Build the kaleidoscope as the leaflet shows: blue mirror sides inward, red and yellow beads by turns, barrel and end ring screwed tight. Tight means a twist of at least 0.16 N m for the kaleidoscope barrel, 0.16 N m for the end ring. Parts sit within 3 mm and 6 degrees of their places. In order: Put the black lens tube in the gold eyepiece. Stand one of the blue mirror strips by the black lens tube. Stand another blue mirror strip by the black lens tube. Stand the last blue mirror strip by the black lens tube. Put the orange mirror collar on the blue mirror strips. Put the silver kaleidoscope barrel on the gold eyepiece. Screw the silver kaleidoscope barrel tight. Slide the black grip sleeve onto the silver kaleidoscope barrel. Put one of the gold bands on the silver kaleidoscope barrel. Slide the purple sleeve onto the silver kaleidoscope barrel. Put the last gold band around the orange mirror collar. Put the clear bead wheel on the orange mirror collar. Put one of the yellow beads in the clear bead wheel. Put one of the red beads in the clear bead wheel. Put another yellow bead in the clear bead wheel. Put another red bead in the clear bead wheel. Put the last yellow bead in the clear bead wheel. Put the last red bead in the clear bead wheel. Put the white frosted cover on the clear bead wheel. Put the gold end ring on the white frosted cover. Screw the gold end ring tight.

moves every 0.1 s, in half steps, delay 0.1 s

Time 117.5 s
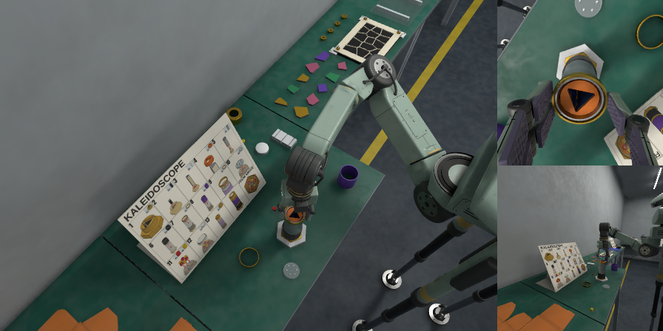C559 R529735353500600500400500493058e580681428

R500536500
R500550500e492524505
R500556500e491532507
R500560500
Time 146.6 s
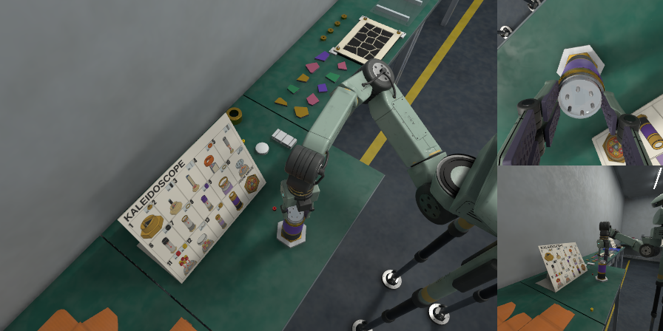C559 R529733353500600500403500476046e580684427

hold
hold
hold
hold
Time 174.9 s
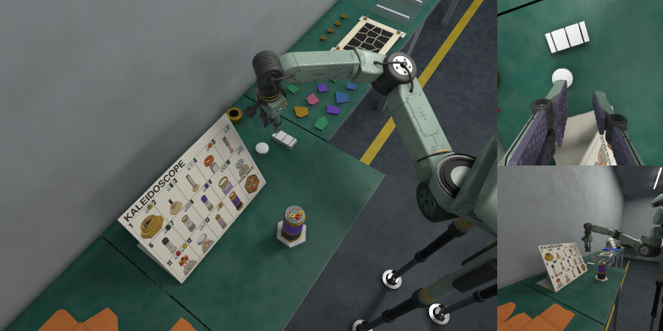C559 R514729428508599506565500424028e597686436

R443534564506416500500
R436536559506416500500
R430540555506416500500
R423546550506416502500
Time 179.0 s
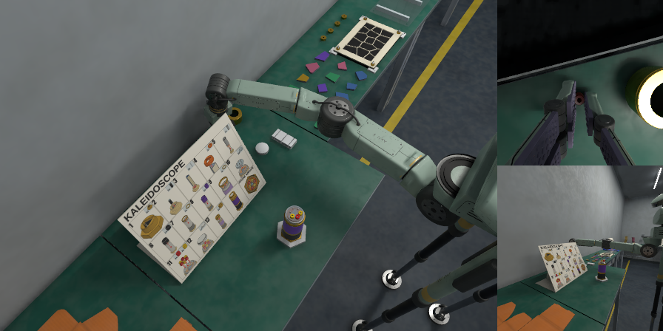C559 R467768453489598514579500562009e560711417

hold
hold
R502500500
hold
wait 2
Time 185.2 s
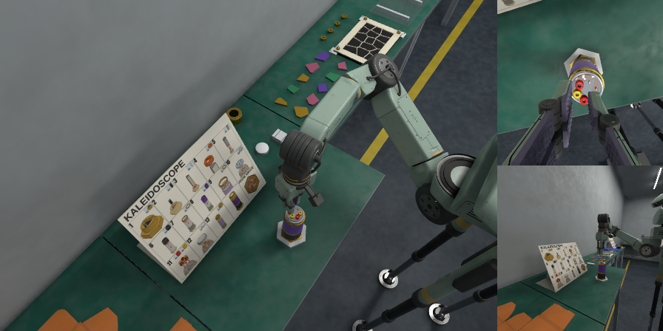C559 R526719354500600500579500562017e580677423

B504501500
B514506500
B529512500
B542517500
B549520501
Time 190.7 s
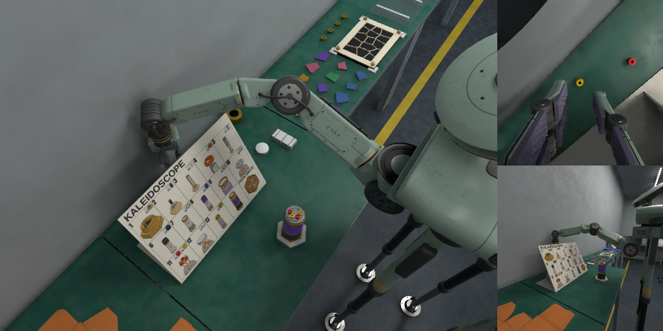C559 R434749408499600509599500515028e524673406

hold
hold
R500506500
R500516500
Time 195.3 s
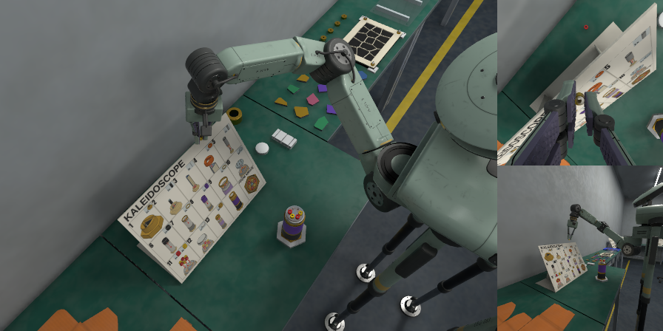C559 R469695391482598506597517514009e552668430

R602530439495500484500
R602534437493500484500
R598540439493500486500
R598546439495500486500
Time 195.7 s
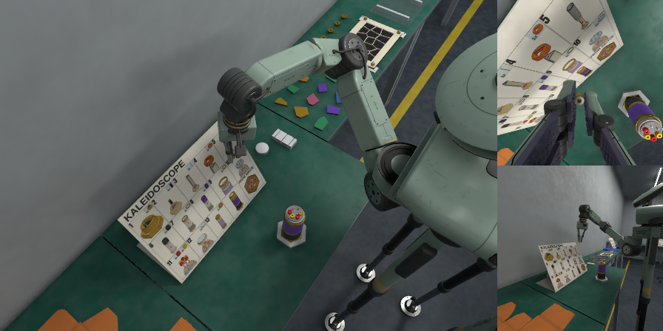C559 R491700378490599504599509514009e560668433

R596552441495500488500e503530520
R592554443495500490500e493538521
R592558443495498490500
R588558446
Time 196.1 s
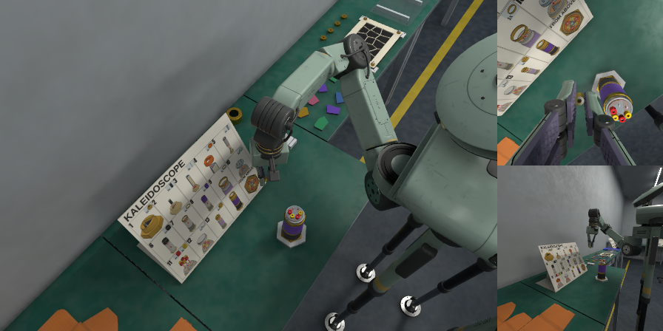C559 R511710367496600502599504514009e563672437

R575554455498500494500
R554548466
R529540482e484526507
R513534491e471544512
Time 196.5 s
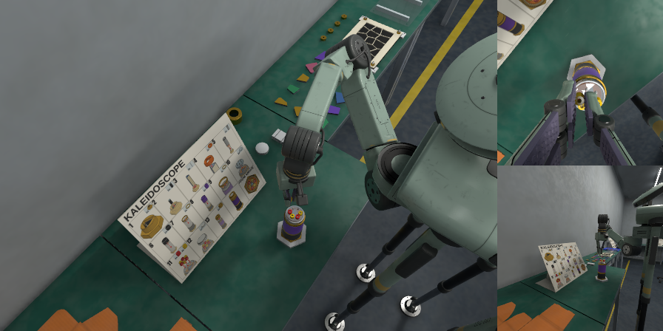C559 R526721358499600501599501514009e564673438

R502520498e479534510
hold
hold
hold
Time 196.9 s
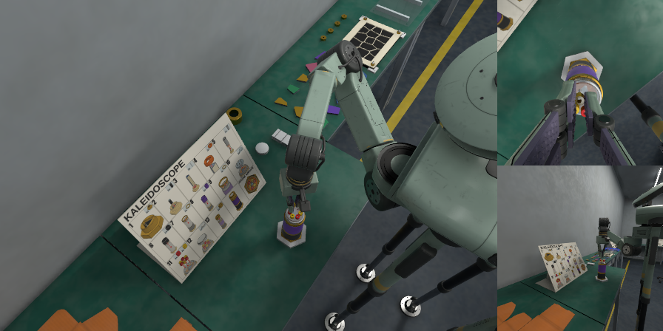C559 R528726357500600500599500514009e560679440

hold
R500504500
R502508500
R502512500
R500512500
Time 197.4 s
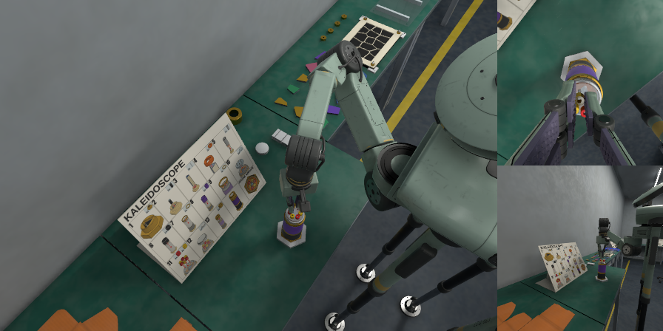C559 R528726357500600500599500514009e560679440

R500512500
R500510500
hold
hold
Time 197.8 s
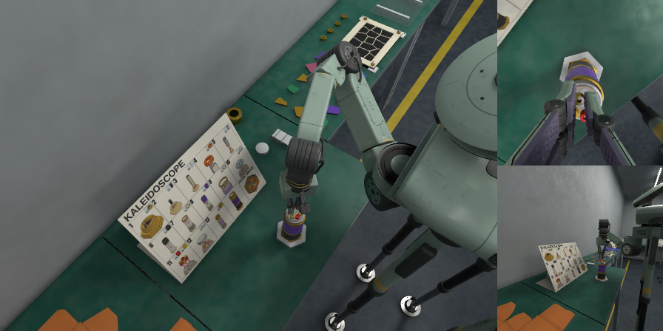C559 R528729357500600500599500514009e560680440

hold
R500500500500500500509
hold
hold
hold
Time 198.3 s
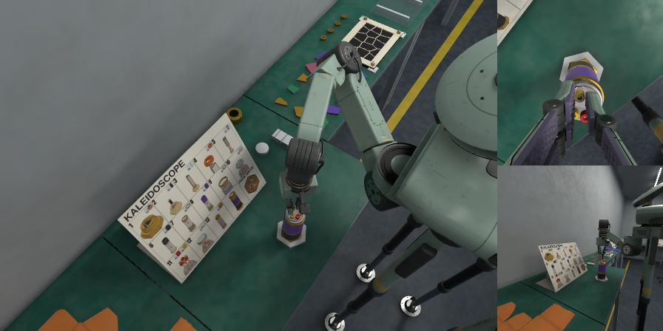C559 R528729357500600500599500514015e560680440

hold
hold
R500486502
R499476508500500500510
R494478532
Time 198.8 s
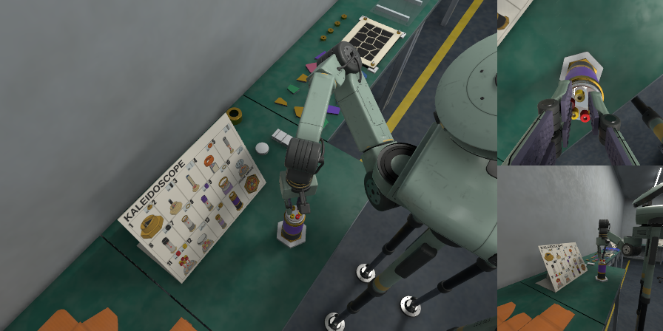C559 R528728357500600500599500514018e560680440

R486488561
R480502592e567540535
R478518608e591530534
R474526618500500500500e604512523
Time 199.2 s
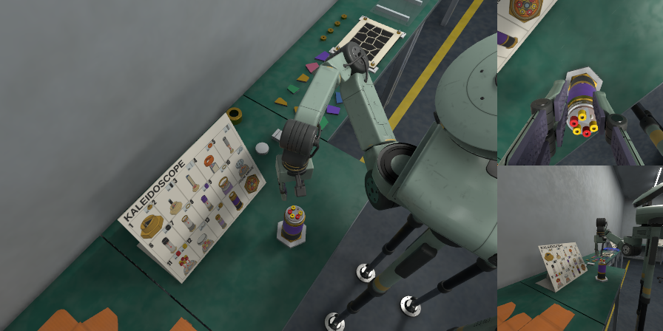C559 R525725369500600500599500514028e569685445

R472532620e591514516
R470536620500504500500e575520511
R468538615498510500500e562510504
R466538615498514500500e548510503
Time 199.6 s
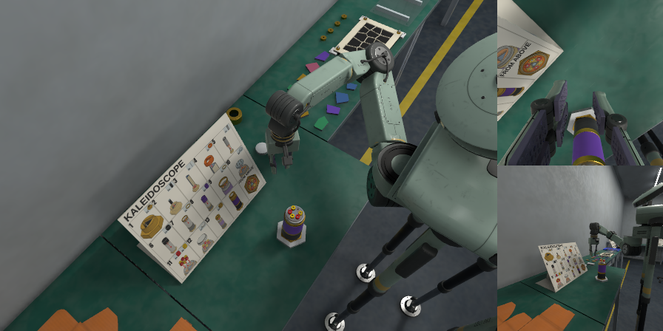C559 R519732394501600499599500513028e588690450

R466540613498516500500
R460544611496518502500
R454544610496518502500
R445544602496520502500
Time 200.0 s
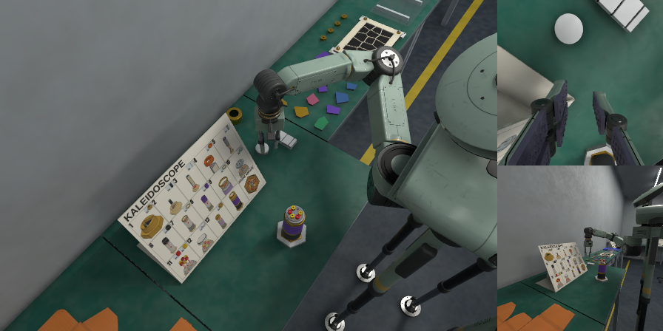C559 R511740418501600495600499501028e594695451

R435548595494520500500
R417548578494520500500
R404546555496520502500
R389540522496522504500
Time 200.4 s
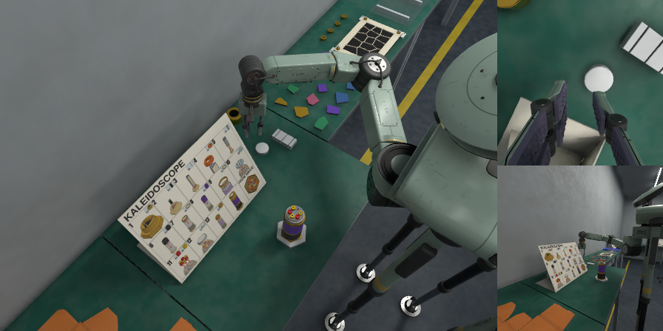C559 R497750437500599489599499487028e586702452

R385534488496520504500
R385526460496518504500
R390520442496518504500
R397516429498516502500
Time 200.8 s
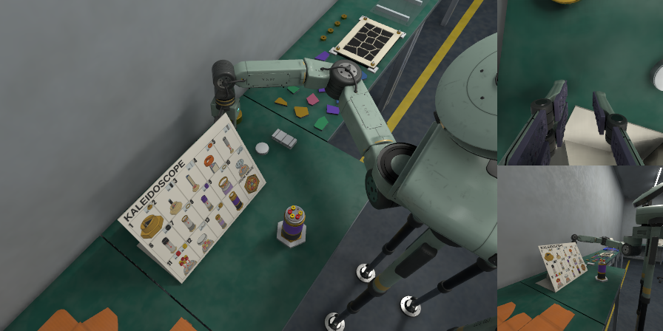C559 R474757437497599485596499473028e566706449

R411512430498512502500
R434506443498508504500
R457504461500506504500
R478502479
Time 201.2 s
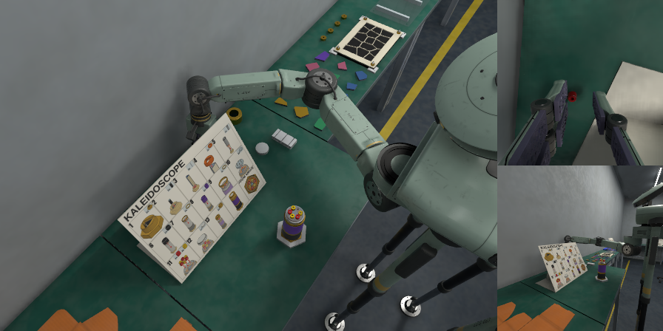C559 R456760423495598483593499464028e549707442

R491500491
hold
hold
R498506500
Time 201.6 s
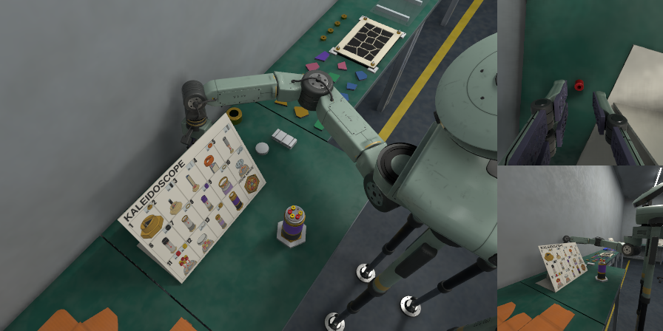C559 R453760421494598484593500463028e547707441

R498514500
R500526498
R500530498
R500526500
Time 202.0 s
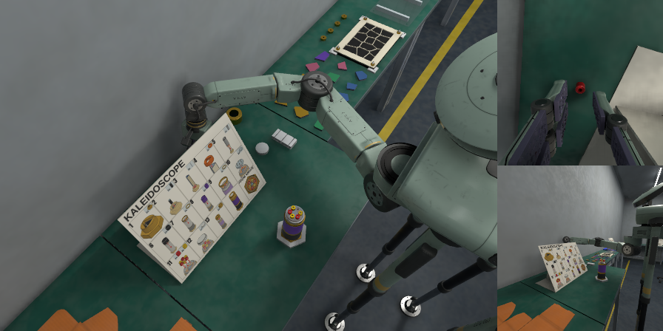C559 R453763421493598484593500463028e547709441

R500518500
R500510500
hold
hold
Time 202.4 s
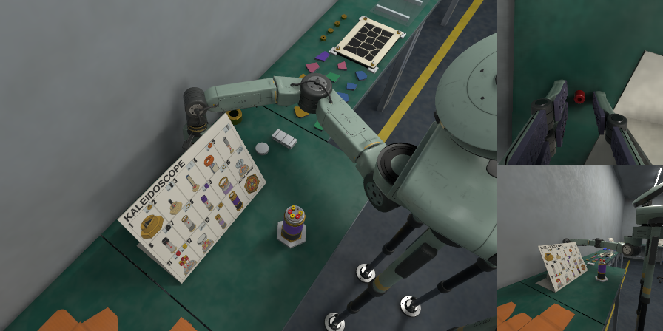C559 R453768420493598484593500463028e547711441

R500500500498500500480
hold
R500500500500500500500
hold
hold
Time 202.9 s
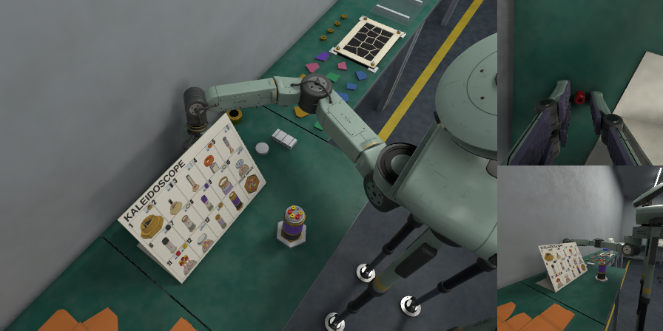C559 R453768421493598483593500463018e547711441

hold
hold
hold
R504492506
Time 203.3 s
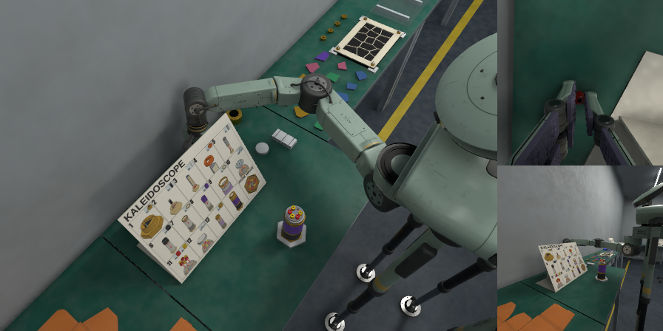C559 R453768420493598483593500463009e547711441

R513482513
R534480532
R558482550
R581482562
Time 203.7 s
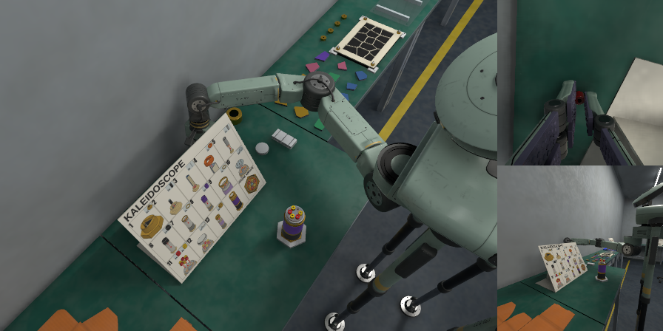C559 R456765424493598483593500463009e550710443

R597480563
R608476552
R609470532
R611462510
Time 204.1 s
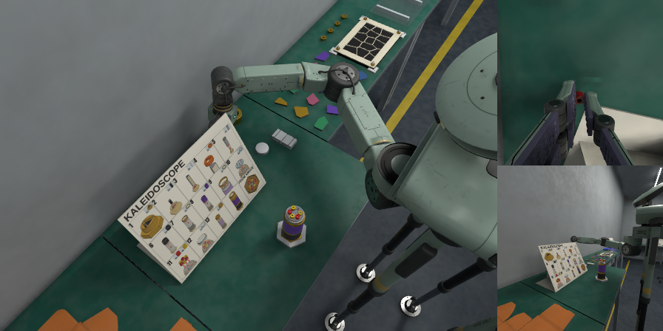C559 R475761437493598484593501463009e570708450

R609456486
R601452461
R590450439
R579450420
